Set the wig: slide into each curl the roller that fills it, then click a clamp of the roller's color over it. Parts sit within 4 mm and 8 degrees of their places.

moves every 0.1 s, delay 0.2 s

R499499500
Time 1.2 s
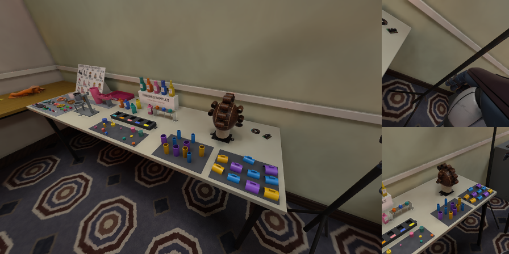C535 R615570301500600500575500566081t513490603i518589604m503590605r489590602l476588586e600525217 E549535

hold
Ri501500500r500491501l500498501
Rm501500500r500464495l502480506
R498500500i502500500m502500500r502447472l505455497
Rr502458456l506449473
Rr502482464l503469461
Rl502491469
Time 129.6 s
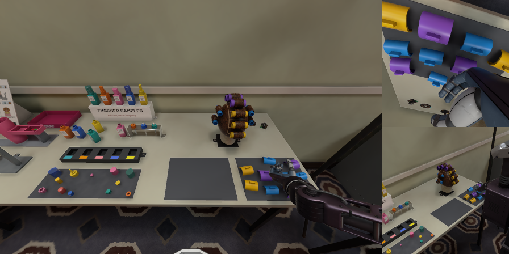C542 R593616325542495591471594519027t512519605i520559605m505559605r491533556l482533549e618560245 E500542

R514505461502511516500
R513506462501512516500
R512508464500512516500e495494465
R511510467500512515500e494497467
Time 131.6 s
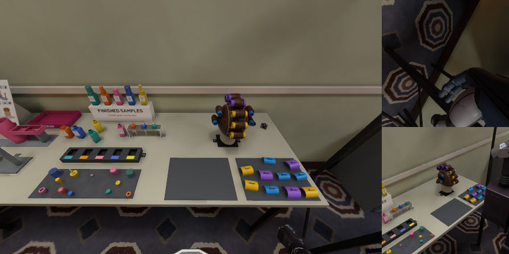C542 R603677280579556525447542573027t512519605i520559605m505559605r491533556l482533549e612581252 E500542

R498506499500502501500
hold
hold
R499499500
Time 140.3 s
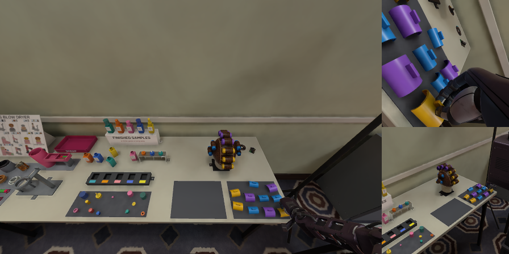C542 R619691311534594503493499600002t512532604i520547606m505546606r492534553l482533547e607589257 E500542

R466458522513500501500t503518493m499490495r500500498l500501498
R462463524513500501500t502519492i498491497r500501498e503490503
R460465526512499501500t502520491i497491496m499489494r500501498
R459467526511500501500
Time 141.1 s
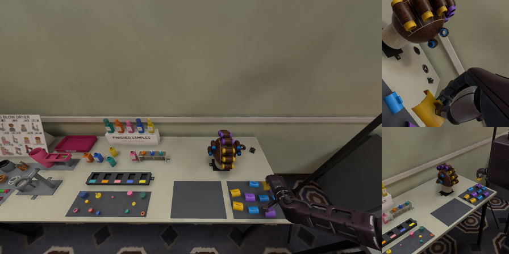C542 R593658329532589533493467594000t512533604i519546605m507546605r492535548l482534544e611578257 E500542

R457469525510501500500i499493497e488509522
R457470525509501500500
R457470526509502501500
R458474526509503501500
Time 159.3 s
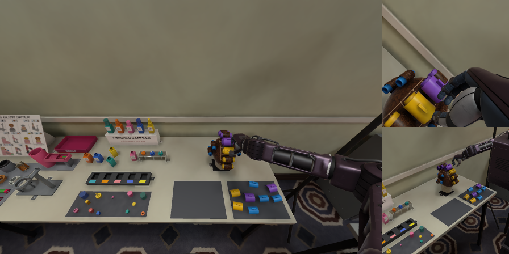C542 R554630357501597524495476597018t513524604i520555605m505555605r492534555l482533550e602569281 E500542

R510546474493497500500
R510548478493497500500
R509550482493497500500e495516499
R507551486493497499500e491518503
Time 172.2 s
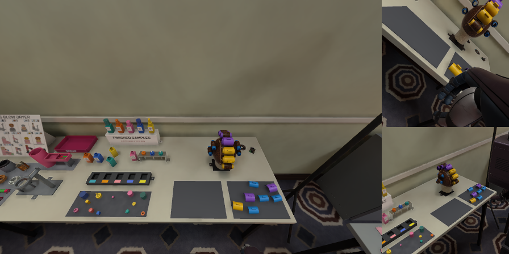C542 R553681264499600500505500600018t513524604i520555606m505555605r492534556l482533550e606596236 E500542

B507491505
B514482512
B522472518
B530464523
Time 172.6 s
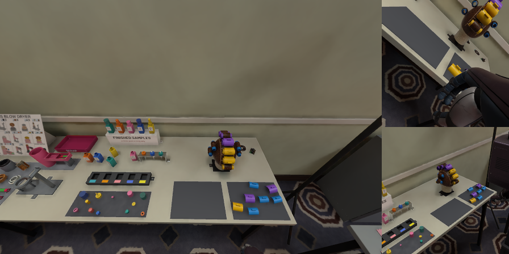C542 R554680265500600500505500600018t513524604i520555606m505555605r492534556l482533550e608596237 E500542

B536457526
B539454529
B542450532
B543449533
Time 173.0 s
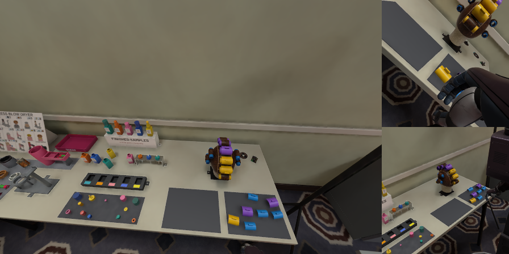C542 R553681265499600500505500600018t513524604i520555606m505555605r492534556l482533550e604596233 E500542

B543449533
B541452531
B537456528
B531463524
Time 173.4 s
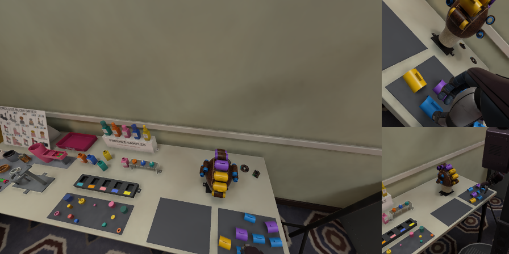C542 R552681264499600500505500600018t513524604i520555606m505555605r492534556l482533550e605596236 E500542

B524470519
B517478514
B510488508
hold
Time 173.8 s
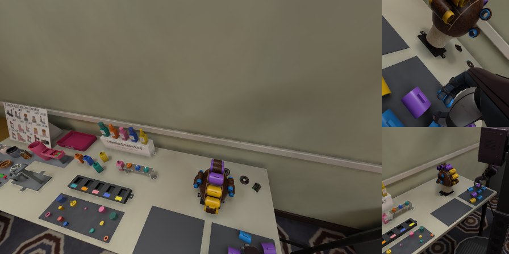C542 R552681264499600500505500600018t513524604i520555606m505555605r492534556l482533550e604596233 E500542

hold
hold
hold
hold
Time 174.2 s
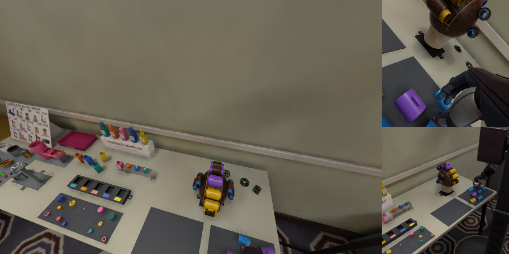C542 R553681264500600500505500600018t513524604i520555606m505555605r492534556l482533550e606596236 E500542

hold
hold
hold
E499501
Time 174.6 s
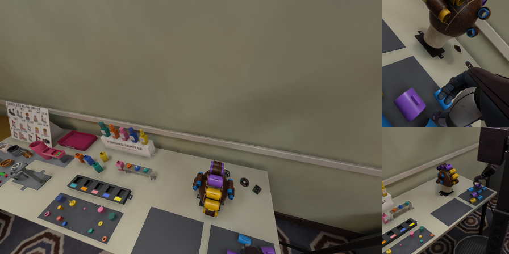C542 R553681264499600500505500600018t513524604i520555606m505555605r492534556l482533550e606596236 E500542

E485508
E457520
E422536
E392551
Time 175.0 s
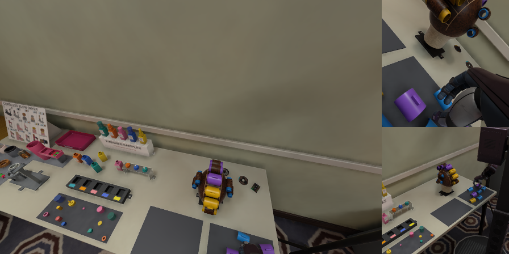C543 R552680266499600500502500600018t513524604i520555606m505555605r492534556l482533550e606596239 E498543

E372560
E367563
E378557
E405545
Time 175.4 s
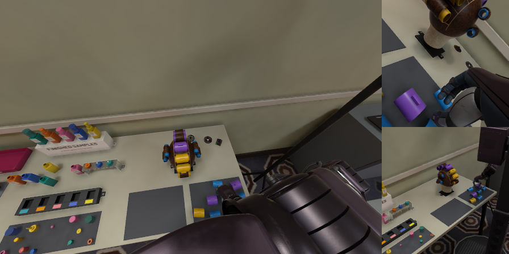C557 R528676290500600500452500588018t513524604i520555606m505555605r492534556l482533550e588592293 E468557

E442528
hold
hold
hold
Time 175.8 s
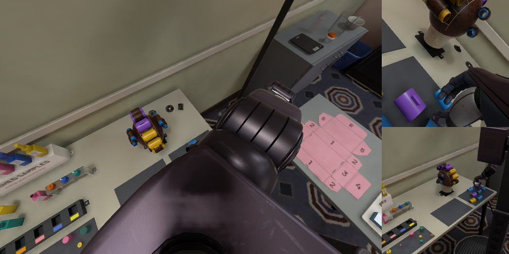C565 R509674298500600500427500569018t513524604i520555606m505555605r492534556l482533550e566590320 E450565

hold
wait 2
R507500505
R517501511
R529502520
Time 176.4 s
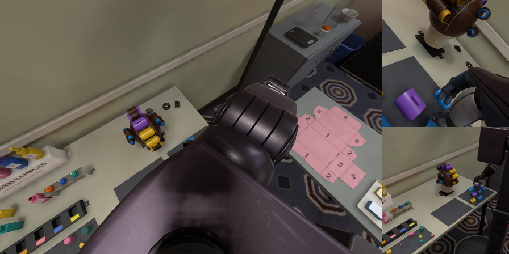C566 R508674298500600499426500567018t513524604i520555606m505555605r492534556l482533550e564589322 E449566

R538503527
R541504529
R538506527
R528512520
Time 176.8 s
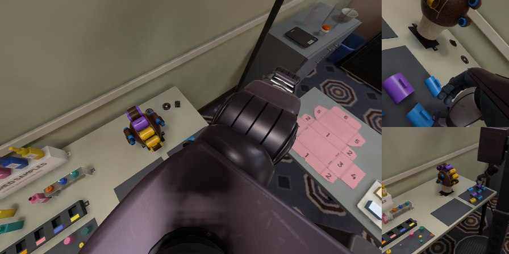C566 R519675306500600500426500567018t513524604i520555606m505555605r492534556l482533550e568581324 E449566

R517517514
R507516506
R502511502
R499506499
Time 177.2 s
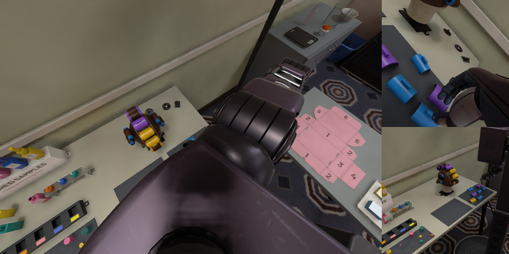C566 R532679314499600499426500567018t513524604i520555606m505555605r492534556l482533550e570577324 E449566

hold
hold
hold
R499507500501500499500
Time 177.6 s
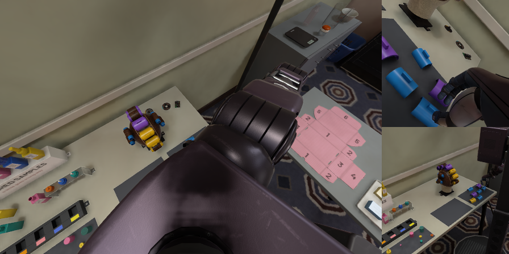C566 R532683315500600500426500567018t513524604i520555606m505555605r492534556l482533550e570579323 E449566

R499514500
R498515500
R499512500500501500500
R499507500
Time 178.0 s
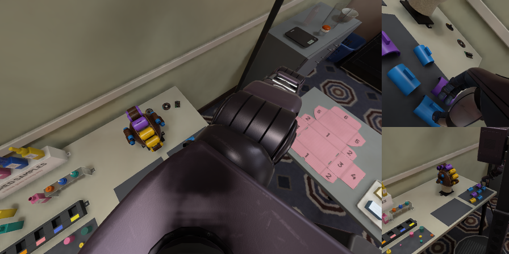C566 R532686315500600500426500567018t513524604i520555606m505555605r492534556l482533550e569582322 E449566

hold
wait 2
Rt500504500i500494500m500495500
hold
Rt500504500i500493500m500495500
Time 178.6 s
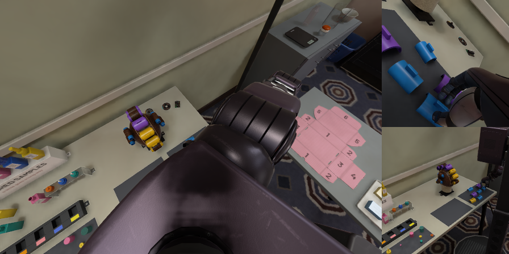C566 R532689315500600500426500568018t513524604i520554606m505555605r492534556l482533550e568585321 E449566

Rt500504500i500493500m500495500
Rt500504500i500493499m500495500
Rt500504500m500495500
Rt500499500i500498499m500494500
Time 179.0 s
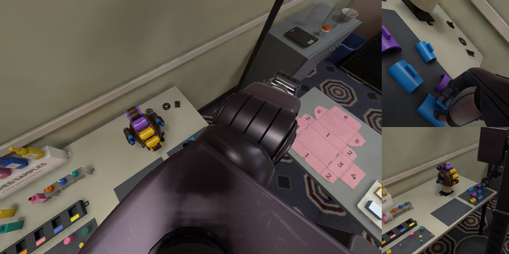C566 R532689315500600500426500568007t513529604i520547606m505549605r492534556l482533550e568585321 E449566

Rt501508497i499495498m500497498r500500499l500500499
Rt502517493i498492497m499495496r500500498l500500498
Rt502523490i497490496m499493495r500500497l501500498
R499495499t502521491l501500498
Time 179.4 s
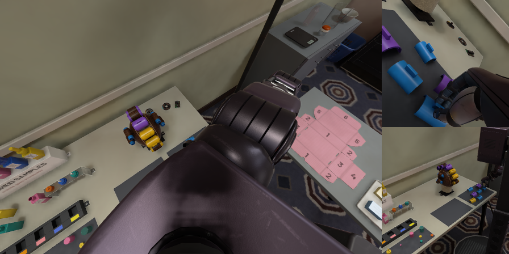C566 R532689315500600500426500568003t513528605i520543605m506544606r492533555l482533550e568584321 E449566

R500486499499501500500t502520492r500500498l501501498e500489508
R500478499497504500500r500500498l501500498
R498474499493510499500r500500498l500500498
R495475499490515499500
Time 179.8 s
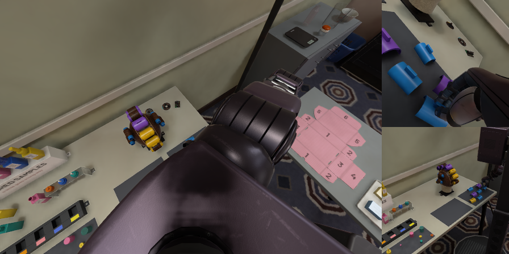C566 R532687315500600500427500568000t512531604i520543605m506545605r492533552l483533547e569583322 E449566

R490477500489516499500t503519492i497489495r500500498l500500498
R486480502489516500500
R482482504489516500500
R479483506489516500500m499491495r500501498l500501499
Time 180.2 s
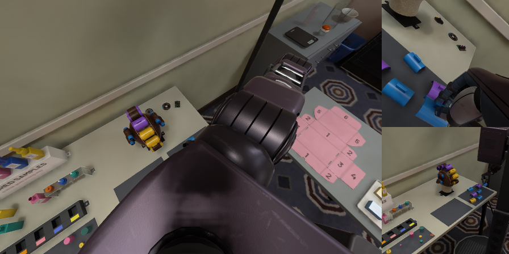C566 R530675314500599485443512581000t513531604i521543605m506545605r492533550l482533545e569572328 E449566

R478484507489516501500
R477485508489517501500
R477486508489516501500
R476486508489516501500
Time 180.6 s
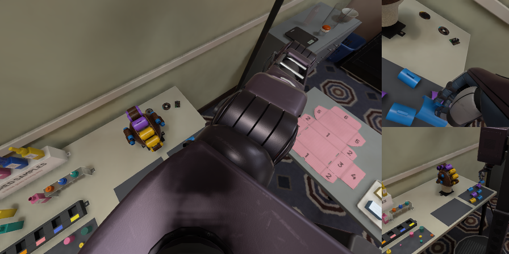C566 R523669316495596472460524589000t513531604i522542605m506546605r492534548l482534544e568568330 E449566

R476485508489516501500
R475485508489516501500
R475486508489516501500
R475486508489516501500t504520492r500501499l500501499
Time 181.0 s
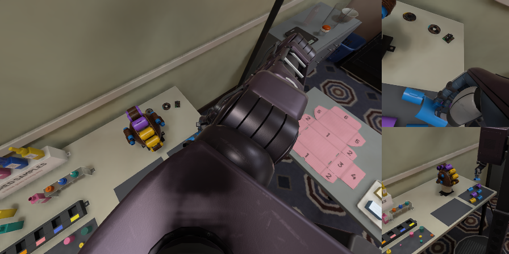C566 R512662320484589458483539590000t513531604i522542605m506546605r492534548l482534544e566565332 E449566

R476486509489516502500
R476486509488516502500
R476486509488516501500
R475486510488516501500t505520492r499501500
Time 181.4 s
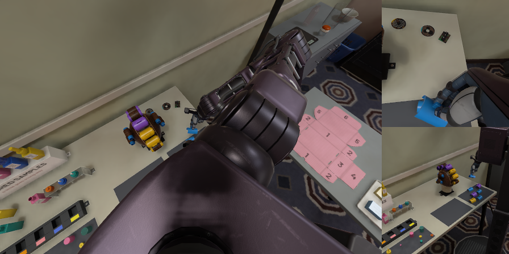C566 R501656323471581450503553584000t513531604i522542605m506546605r492535547l482535543e564564334 E449566

R475486510489516501500
R476486510489516502500
R476485509488516502500
R476486509488515502500
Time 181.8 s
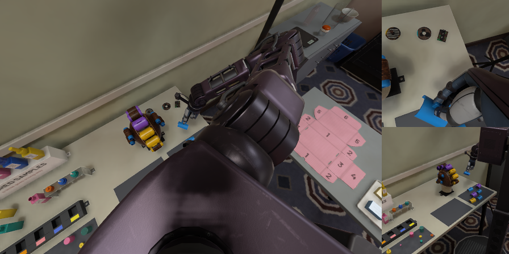C566 R492650327459573445518565573000t513531604i522542605m506545605r491536547l482535543e562565335 E449566

R475486510488515501500
R476487510487515501500t504520491i495489495
R475487510487515502500
R476488508488514502500
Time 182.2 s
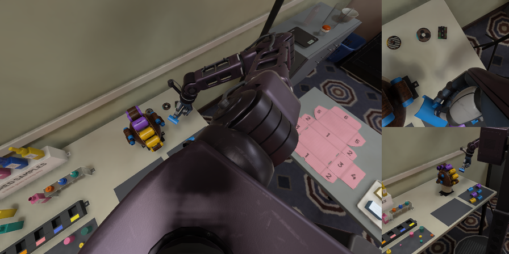C566 R482644331445562444531577555000t513531604i522542605m506545605r491536547l482535543e558567337 E449566

R475490506489514501500e487506504
R478494502492510501500
R486500498496505501500
R493503496t505520491i493489495
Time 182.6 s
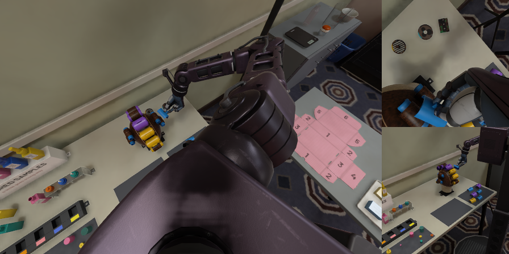C566 R471639335432551447538586533000t513531604i523542605m506545605r491536547l482535543e553571338 E449566

hold
hold
Ri501487495m499494497
R499499499
